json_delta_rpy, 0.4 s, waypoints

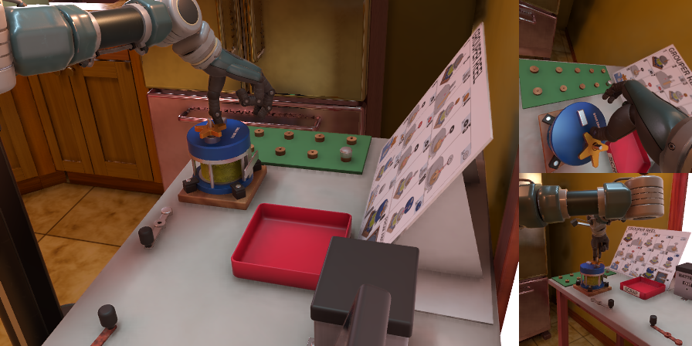R 511 -90 147, 1 -1 -100, 84 54 0, 63, tips 20 7 124, 24 85 125, 6 85 125, -10 40 66, -22 39 60. Base. Camera 640 -952 554, -10 85 -52, 99 8 -6

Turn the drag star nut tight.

{"arm": {"position": {"x": 7.8, "y": -19.8, "z": 6.5}, "rotation": {"roll": 0.1, "pitch": 0.2, "yaw": 3.7}, "grip": 0.62, "thumb": {"thumb_x": -6.5, "thumb_y": 3.9, "thumb_z": 0.1}, "index": {"index_x": -0.1, "index_y": 0.0, "index_z": -0.2}, "middle": {"middle_x": 0.0, "middle_y": 0.2, "middle_z": 0.0}, "ring": {"ring_x": 0.0, "ring_y": 0.1, "ring_z": -0.1}, "little": {"little_x": 0.1, "little_y": -0.3, "little_z": 0.1}}, "base": {"forward": 0.4, "left": 0.3, "turn_left": 0.0}}
